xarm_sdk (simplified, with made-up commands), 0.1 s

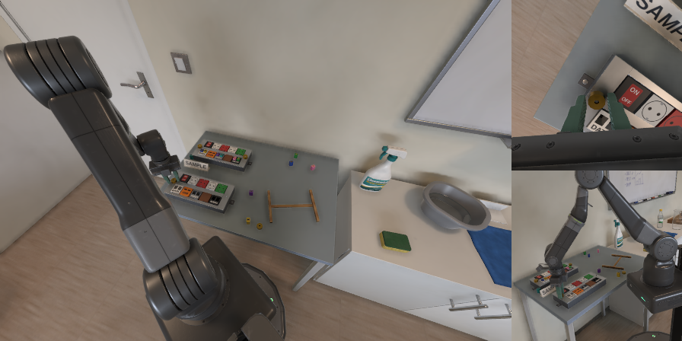R 523 -138 57, 0 0 -100, -37 -93 0, 30. Base. Head -43 50. Camera -112 -54 737, 47 -44 -76, -69 -73 0
arm.set_servo_cartesian([523.4, -137.9, 56.9, -179.9, 0.1, -22.0])
arm.set_gripper_position(228)
base.move(0.0, 0.0, 0.0)
head.move(-43.4, 49.8)

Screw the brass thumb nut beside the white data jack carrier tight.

arm.set_servo_cartesian([523.3, -138.0, 56.5, -179.8, 0.1, -22.2])
arm.set_gripper_position(143)
base.move(-0.1, 0.0, 0.0)
